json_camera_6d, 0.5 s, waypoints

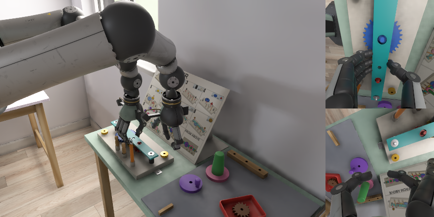R 27 115 843, 0 88 47, -37 -44 82, 32, tips 0 -26 129, 23 102 129, 0 24 131, -23 102 130. L -121 109 991, -4 89 45, 80 -24 55, 30, tips 0 24 145, 23 -23 146, 0 -23 146, -23 -23 146. Base. Camera 1422, -1 -88 -47
{"right": {"position": [0.027, 0.115, 0.843], "rotation": [-0.929, 0.175, -0.327, -0.371, -0.438, 0.819], "gripper": 0.032, "thumb": [0.000, -0.026, 0.129], "index": [0.023, 0.102, 0.129], "middle": [0.000, 0.024, 0.131], "ring": [-0.023, 0.102, 0.130]}, "left": {"position": [-0.121, 0.109, 0.991], "rotation": [-0.598, -0.385, 0.703, 0.800, -0.238, 0.550], "gripper": 0.030, "thumb": [0.000, 0.024, 0.145], "index": [0.023, -0.023, 0.146], "middle": [0.000, -0.023, 0.146], "ring": [-0.023, -0.023, 0.146]}, "base": [0.000, 0.000, 0.000]}

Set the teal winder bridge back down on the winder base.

{"right": {"position": [0.027, 0.115, 0.843], "rotation": [-0.929, 0.175, -0.327, -0.371, -0.439, 0.819], "gripper": 0.032, "thumb": [0.000, -0.025, 0.129], "index": [0.023, 0.102, 0.129], "middle": [0.000, 0.023, 0.131], "ring": [-0.023, 0.102, 0.130]}, "left": {"position": [-0.121, 0.114, 0.995], "rotation": [-0.598, -0.385, 0.703, 0.800, -0.239, 0.550], "gripper": 0.015, "thumb": [0.000, -0.001, 0.134], "index": [0.023, -0.010, 0.142], "middle": [0.000, -0.009, 0.141], "ring": [-0.023, -0.009, 0.142]}, "base": [0.000, 0.000, 0.000]}
